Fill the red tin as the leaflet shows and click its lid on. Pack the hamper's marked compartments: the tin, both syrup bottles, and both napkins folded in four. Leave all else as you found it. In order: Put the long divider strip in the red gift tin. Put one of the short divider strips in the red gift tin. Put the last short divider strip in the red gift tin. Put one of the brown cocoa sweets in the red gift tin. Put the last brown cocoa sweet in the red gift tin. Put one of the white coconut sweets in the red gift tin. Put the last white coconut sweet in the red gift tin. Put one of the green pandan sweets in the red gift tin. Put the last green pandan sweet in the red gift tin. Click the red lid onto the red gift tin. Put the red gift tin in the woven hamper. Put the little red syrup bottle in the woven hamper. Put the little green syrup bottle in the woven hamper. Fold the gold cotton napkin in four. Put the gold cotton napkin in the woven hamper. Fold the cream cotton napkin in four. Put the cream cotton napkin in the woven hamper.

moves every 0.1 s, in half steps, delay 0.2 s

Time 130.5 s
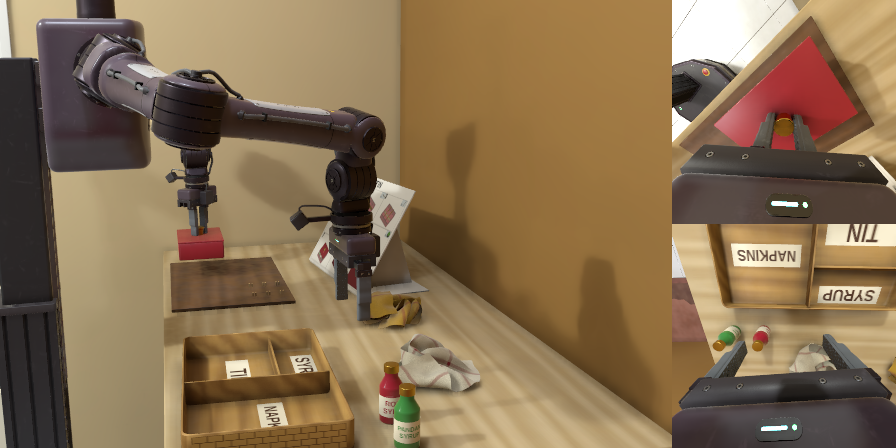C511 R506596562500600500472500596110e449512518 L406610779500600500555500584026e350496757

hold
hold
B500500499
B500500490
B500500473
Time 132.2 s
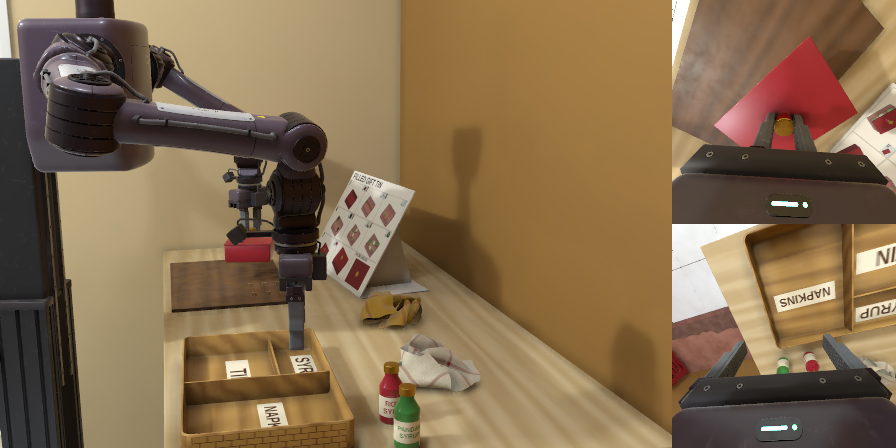C511 R484596531500600500498500600110e419512503 L443610766500600500574500567026e383496760

L501494459500498500500
L504494438
L507494424500496500500
L507494417
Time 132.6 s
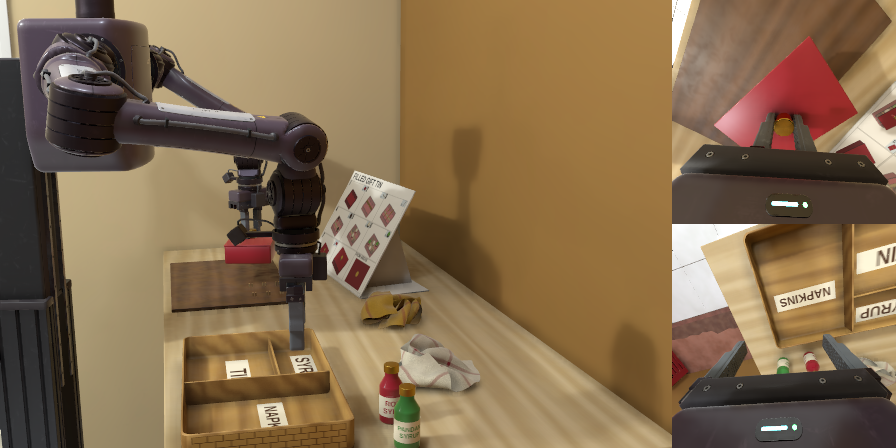C511 R484596531500600500498500600110e419512503 L444609758500600500573500568026e384496760

L505494417498496499500
L507494417
L506494419500498500500
L507494417500496500500
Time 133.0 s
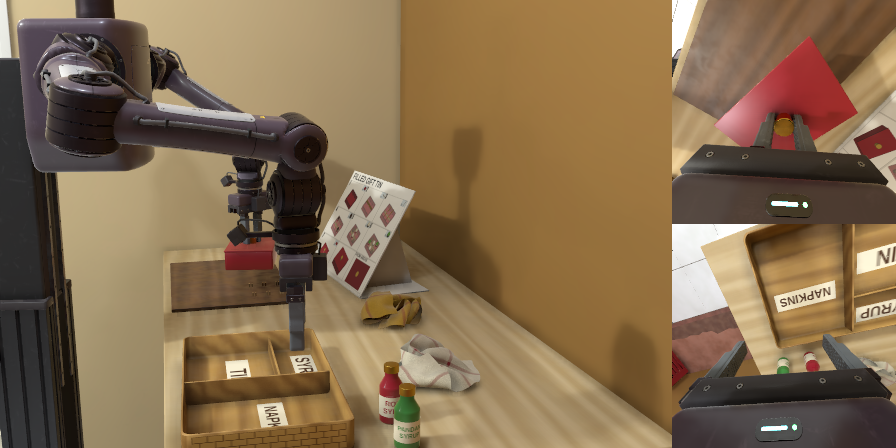C511 R485597531500600500498500600110e419512503 L446609743501600500571500570026e386497760

L507496417
L509496418498496499500
L506494419
L506494419500496500500
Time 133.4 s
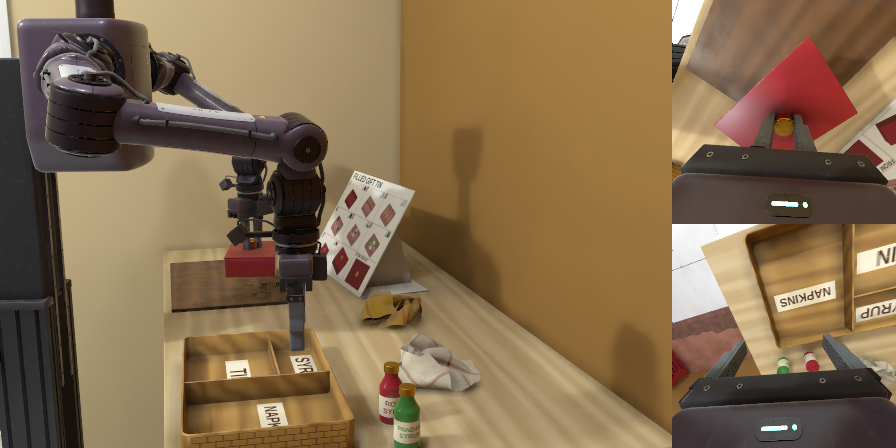C511 R485597531500600500498500600110e419512503 L448609723501600500569500572026e396502760

L506496419
L507496417500498500500e568526485
L507494417500496500500e574526479
L508494420498496499500e572526472
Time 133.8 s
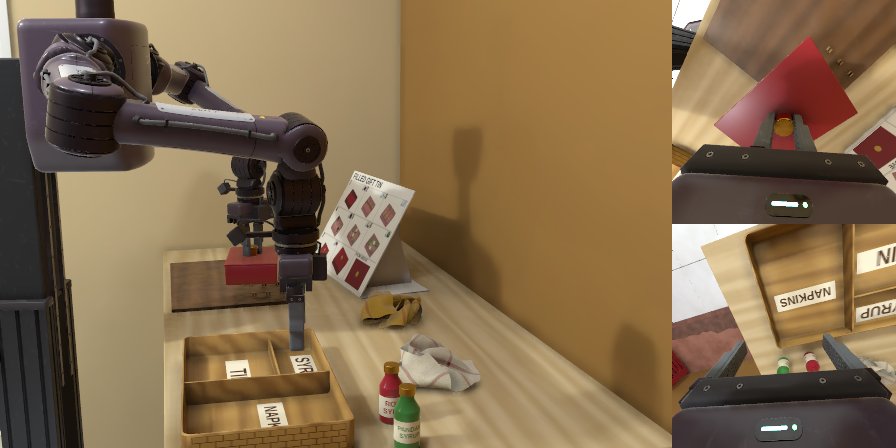C511 R484597530500600500498500600110e419512503 L450609707501600500568500574026e404506758

L506494419497496501500
L505494418
L502496419500498500500
L503496422e574522450
